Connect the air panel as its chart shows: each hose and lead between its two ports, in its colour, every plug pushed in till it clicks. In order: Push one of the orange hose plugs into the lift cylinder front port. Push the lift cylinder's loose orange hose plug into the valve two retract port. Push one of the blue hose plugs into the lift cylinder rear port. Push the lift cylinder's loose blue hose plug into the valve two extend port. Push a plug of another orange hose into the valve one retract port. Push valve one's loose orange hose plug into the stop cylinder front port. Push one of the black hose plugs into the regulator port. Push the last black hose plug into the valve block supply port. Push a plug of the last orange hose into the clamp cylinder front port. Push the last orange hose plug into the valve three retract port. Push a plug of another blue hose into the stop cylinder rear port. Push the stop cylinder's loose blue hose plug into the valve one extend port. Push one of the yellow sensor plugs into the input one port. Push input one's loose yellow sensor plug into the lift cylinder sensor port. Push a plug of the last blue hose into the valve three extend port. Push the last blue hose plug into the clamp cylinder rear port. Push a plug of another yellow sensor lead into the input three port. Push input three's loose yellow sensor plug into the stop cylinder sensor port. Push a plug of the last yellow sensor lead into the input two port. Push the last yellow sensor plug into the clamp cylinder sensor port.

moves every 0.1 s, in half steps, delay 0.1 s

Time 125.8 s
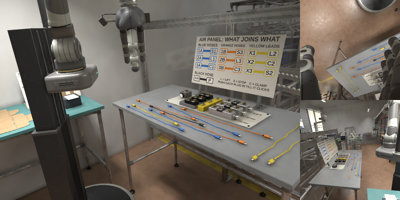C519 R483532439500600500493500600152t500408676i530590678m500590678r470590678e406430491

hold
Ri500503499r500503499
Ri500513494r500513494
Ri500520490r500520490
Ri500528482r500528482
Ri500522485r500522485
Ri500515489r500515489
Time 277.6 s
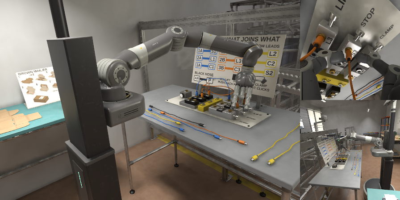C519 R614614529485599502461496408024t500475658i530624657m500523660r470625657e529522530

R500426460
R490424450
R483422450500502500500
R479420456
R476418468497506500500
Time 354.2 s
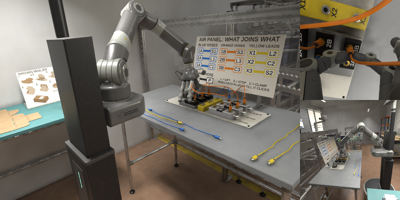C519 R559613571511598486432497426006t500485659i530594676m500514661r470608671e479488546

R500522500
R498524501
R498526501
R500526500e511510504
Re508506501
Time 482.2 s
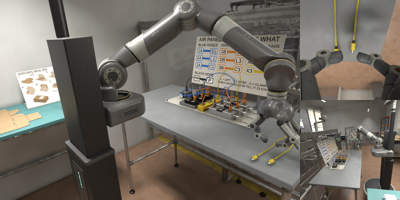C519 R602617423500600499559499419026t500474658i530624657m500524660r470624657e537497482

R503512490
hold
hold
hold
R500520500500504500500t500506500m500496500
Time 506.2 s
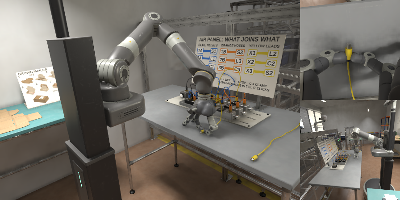C519 R555634490499600502451498587005t500482657i530617664m500511659r470618662e502503545

Ri500493505r500492506
R502502499r500492505
Ri500495504m500473481r500492505
R503500498r500492505
R502486499499498498500r500492505
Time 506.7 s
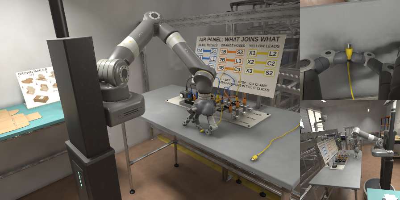C519 R554633490498600503451496587005t500483657i530613667m500511659r470612667e503502544

R500472500499494498500
R501460502500480497500r500492505
R504456505502466496500i500499501r500492504
R508464504502454496500r500492504
R512472506502444496500e489486496
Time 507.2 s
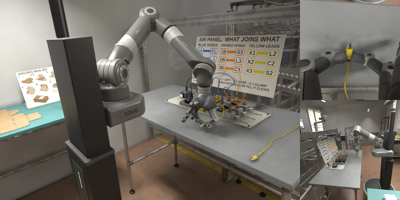C519 R555624491500600504435497576005t500483657i530609670m500511659r470600674e499497543

R513476508505440496500r500496502e495488494
R513476508505440496500e500486490
R514474505505440496500e502484486
R514476505508442497500e504484485
R512476506506442498500
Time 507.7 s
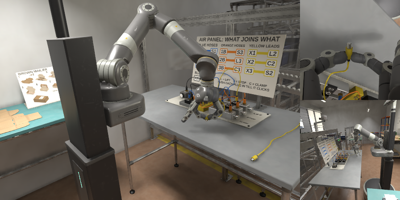C519 R559617493500600508404497528005t500483657i530606671m500511659r470595676e497492540

R512476506506440498500
R513478508507440500500
R516482508508442501500
R520490510507442502500
R521498512506442501500e525510494
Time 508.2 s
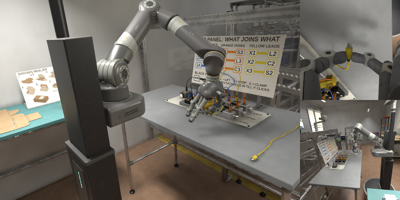C519 R563611495494599513404498471005t500483657i530606671m500511659r470595676e500489535

R525502514507440502500e528514494
R525504514507440502500e530518493
R527504512505442504500
R525504516505442504500
R526502515505442504500
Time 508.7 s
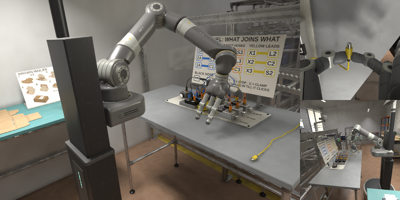C519 R569612499483598512436498423005t500483657i530606671m500511659r470595676e507493534

R526504515504440505500
R524504515502440506500
R525504516502442506500
R525504516502442506500
R525504516502440506500
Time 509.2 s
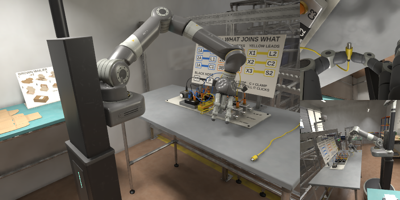C519 R576613503473596502489499401005t500483657i530606671m500511659r470595676e513499533

R525504516501440504500
R525504516499442506500e505530516
R522506516498442507500
R522510516498446504500
R521520514500458503500
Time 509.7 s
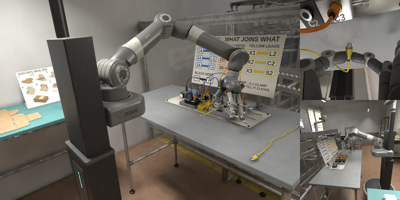C519 R583614507471595485545500411005t500483657i530606671m500511659r470595676e516506536

R517534512500472503500
R513544510498486501500
R512544509
R508532507
R506516505
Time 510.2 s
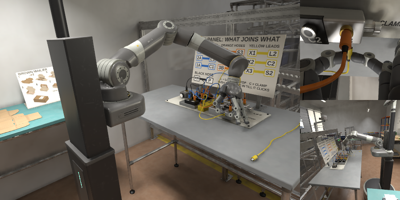C519 R587624510472594479561500421005t500483657i530606671m500511659r470595676e519515538

R508502504502500496500
R506494505505500494500
R508488507507500490500
R510484507509500486500
R513480510512500483500m500472480
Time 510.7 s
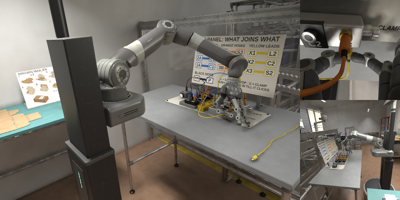C519 R588624510478596483561500421005t500483657i530606671m500511660r470595676e518514538

R515476514514500482500
R518478517514502482500
R516482515514502482500m500471477
R515484514512500483500
R513486510511500484500
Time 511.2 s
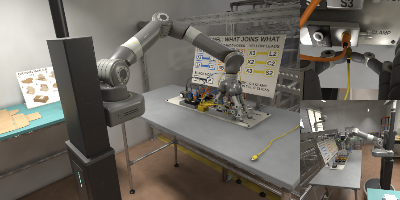C519 R592620513493600495560500420006t500482658i530606671m500511661r470595676e513505538

R509490508509500488500
R508492507507500492500
R506482505502502496500
R504464505502504499500
R503436508498512501500
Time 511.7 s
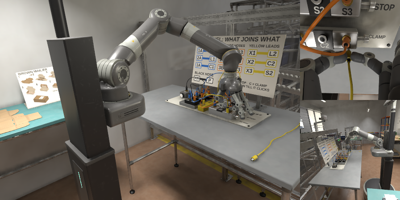C519 R594616514500600500560500420006t500482658i530606671m500511661r470595676e510500537

R504414509498522504500
R506406515498530507500e486476491
R509404516496534508500
R510402517494536509500
R510404517497536510500
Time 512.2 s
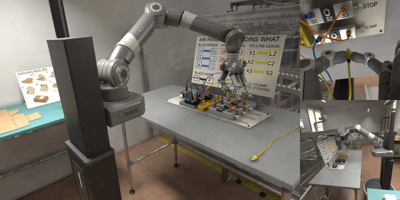C519 R596592518495600498538500407006t500482658i530606671m500511661r470595676e506493534

R515418526498538511500
R521438542498538511500
R531468562500536510500
R534496572500536510500
R530530560500538510500
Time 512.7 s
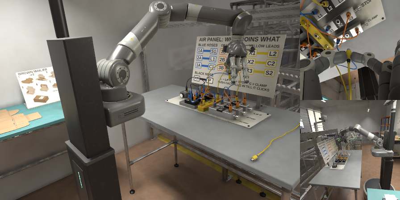C519 R601575530486599499503500400005t500482658i530606671m500511661r470595676e511492529

R522558543503536510500
R514580525504534509500
R507594512505530506500
R503596508502520503500
R503590508501510502500
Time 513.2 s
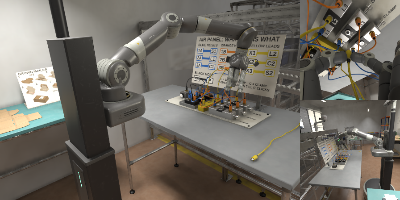C519 R605594539479597506472500404005t500482658i530606671m500511661r470595676e523506528

R504576505
R503558500t500520488m500470478
R500536500
R498522501
hold
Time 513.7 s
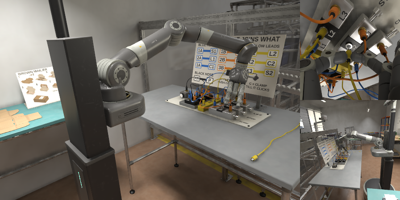C519 R606611540478597507470500405005t500483658i530606671m500511661r470595676e526515530

hold
hold
hold
R500502500496500498500
R498506501492500496500t500520487m500469477
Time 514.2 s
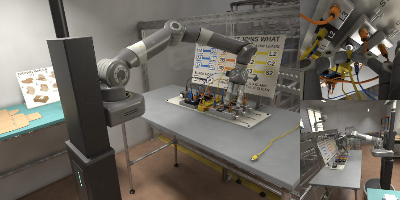C519 R606612540479597506470500405005t500483659i530606671m500511661r470595676e526516530

R498508501495500496500
R498510501
R500512497
R500512500
R500510500
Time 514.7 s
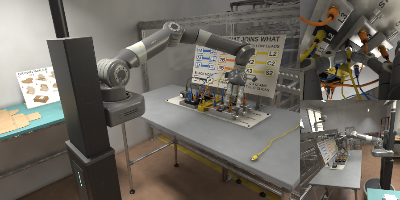C519 R606614540481598503470497405005t500483659i530606671m500512661r470595676e525517533

hold
hold
R500512500
R500516500
R500518500
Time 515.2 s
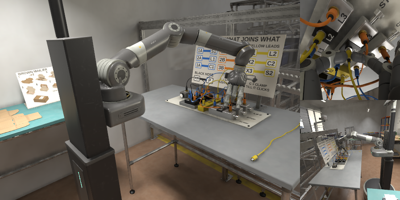C519 R606614540481598503470497405006t500483659i530606671m500512661r470595676e525517533

R500522500
R500524500
R500522500
R500518500
R500516500
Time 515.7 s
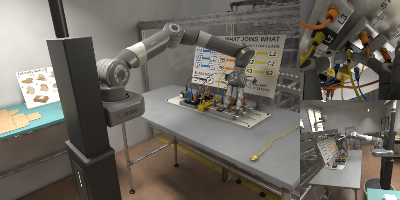C519 R606616540481598504470498405006t500483658i530606671m500512661r470595676e525518533

R500508500
R500502500
hold
R500502500
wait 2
R500500500t500518488i500503498m500471479r500502499
R500498500t500509494i500505496m500485489r500514492
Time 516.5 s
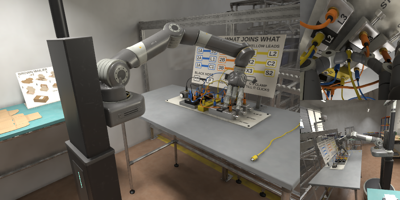C519 R606616540480598503470497405005t500483659i530606671m500512662r470595676e525518533

R500496500t500499499i500512491m500502497r500521488
Rt500495500m500508498r500521487
Rt500494500i500511492m500510499r500518487
Rt500494500m500510501r500511491
Rt500498499i500505496m500507500
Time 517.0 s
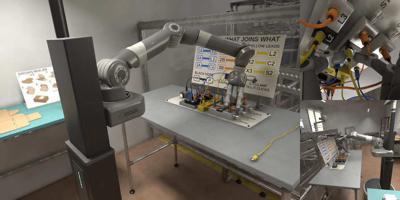C519 R606615540481598503470497405017t500479658i530616665m500519660r470621661e525518533

Ri500505496m500504500
Rt500501500i500505495
Ri500505495m500501500
R500498497t500496500i500505496m500504500
R502488496t500496500i500503497
R506472491
R506450481i500505496
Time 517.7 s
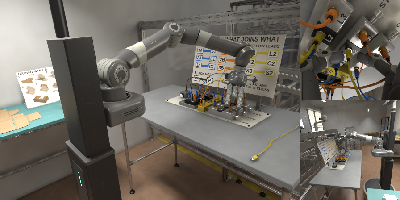C519 R606614540481598503470497405027t500475658i530621661m500526660r470625657e525517533

R503430468i500503497m500501501
R495418454m500499500
R489414446500498500500i500505496m500497500e482448486
R488412447500494500500i500505496m500497500
R488412454499490498500
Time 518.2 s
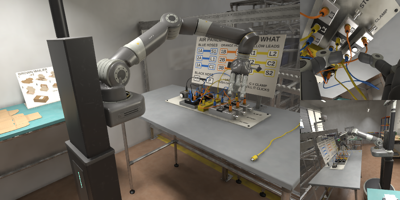C519 R606595529481598504470498405029t500474658i530619662m500526660r470625657e522506529

R490418453499484498500i500504496
R491432447498478497500i500502498
R491456432498476497500
R489476416498476497500
R487490402499476496500
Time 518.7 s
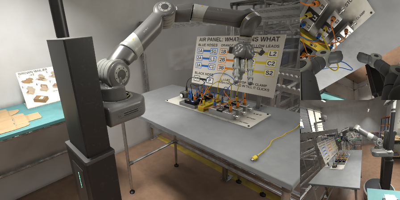C519 R603576514484599500486498401027t500474658i530624657m500524660r470625657e516493524

R484498398499476496500
R484506398499476496500
R486514401499476496500
R488528404499476496500
R489542408499476496500e512506493
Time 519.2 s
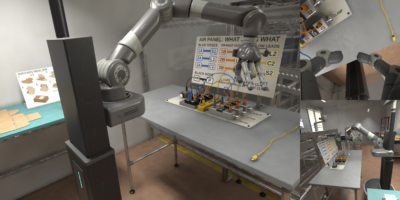C519 R599576486489599497510498400027t500474658i530625657m500524660r470625657e515488520

R488554414501478494500e518514494
R488560417501478494500
R488562417501476494500
R487562415501476494500
R487564415501476494500
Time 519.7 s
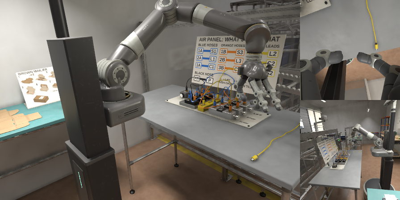C519 R595591462494600497532499405027t500474658i530625657m500524660r470625657e521491515

R488564417501476494500
R489564418501476494500
R487566420501478494500
R489564426501480494500
R492558436501484494500
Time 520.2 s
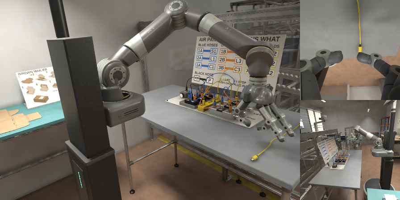C519 R592609439498600498553499415027t500474658i530625657m500524660r470625657e531496504

R493544458500490497500
R496528475
R497514490499498498500
hold
hold
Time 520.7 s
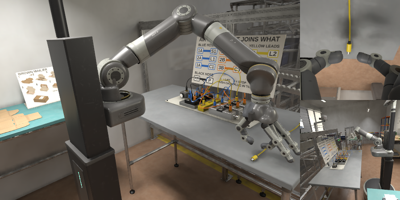C519 R590620428501600499561499421027t500474658i530625657m500524660r470625657e537501496

hold
R500520500500502500500t500499500m500501500
R500540500500504500500
R502554499
R500556500500502500500t500499500m500501500
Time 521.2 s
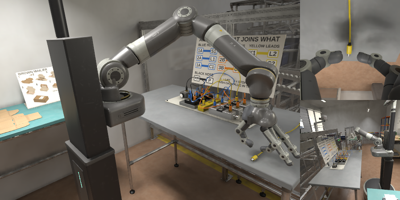C519 R590624428501600499560498420028t500473658i530625657m500525660r470625657e538504496

R499544498
R500526500
hold
hold
Rt500504500m500496500
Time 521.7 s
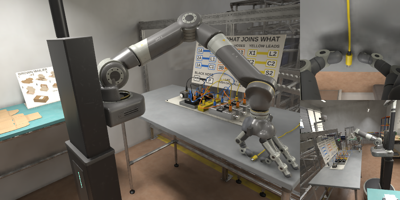C519 R590634428501600499559499419030t500472658i530625657m500526660r470625657e541509495

R500500500t500505500m500495500
Rm500495500
Rt500504500m500495500
Rm500495500
Rt500503500m500495500
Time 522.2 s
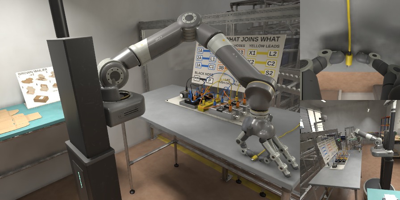C519 R590634428501600499559498419020t500477658i530625657m500520660r470625657e541509495

Rt500503500m500495500
Rt500504500m500495500
Rt500504500m500495500
Rt500504500m500495500
Rt500502498i500499501m500494497r500499501
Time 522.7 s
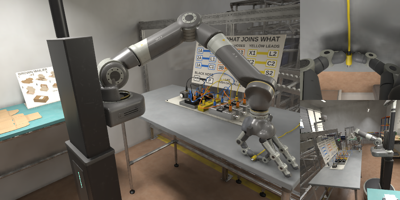C519 R590633428501600499559498419010t500480658i530625657m500514660r470625657e541509495

R500502500t500509494i500494505m500484489r500494505
Rt500515490i500493506m500474481r500493506
Rt500517489i500493506m500473480r500493506
Rt500518490i500492506m500473481r500492506
Ri500492506r500492506
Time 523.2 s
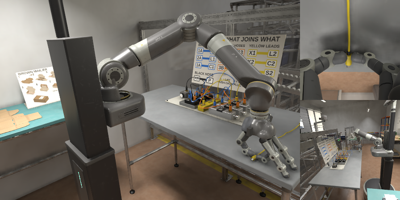C519 R590634428501600498559498419005t500482656i530619662m500511659r470619662e541509495

Ri500492506r500492506
Ri500492505r500492505
Ri500492505m500472481r500492505
R497500502i500492505r500492505
R497486502i500492505r500492505e496496505
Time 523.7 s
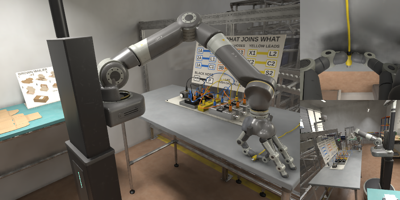C519 R591633428502600498559497419005t500483657i530613666m500511659r470613666e541509495

R493466500500504500500i500492505r500492505
R482442499502512499500i500492505r500492505
R462428499502518499500i500492505r500492505
R436440501502524499500
R417464502503528498500
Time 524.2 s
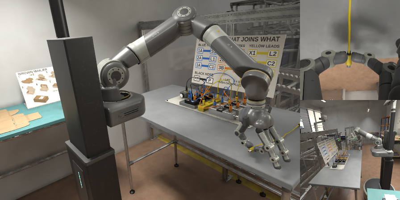C519 R586622428503600498552497415005t500483657i530602673m500511659r470602673e536501498

R403482500503530498500
R398492501502530499500r500500499
R401496511502530499500
R410496523502532499500e464470525
R430498547502532499500i500500499r500497501
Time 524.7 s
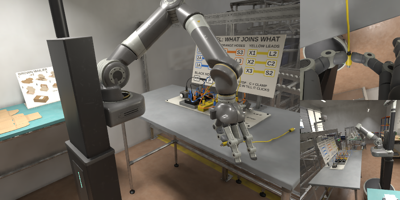C519 R560616429505600499526497403005t500483657i530598675m500511659r470598675e525487502

R453500575502530499500
R469500593502530499500
R474500599499530498500i500497501
R475500601499530498500
R475500604500530497500e421490564
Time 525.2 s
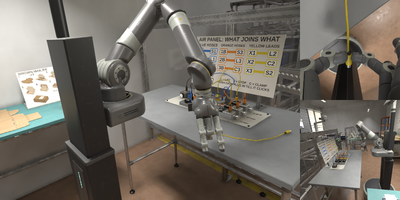C519 R547616449508600497496498400005t500483657i530597675m500511659r470595676e509480517

R476500602500530497500e418494561
R476502602500530497500e413494555
R476500602500530497500e410498550
R472500600500530497500e407502547
R466500598500530497500e404504539
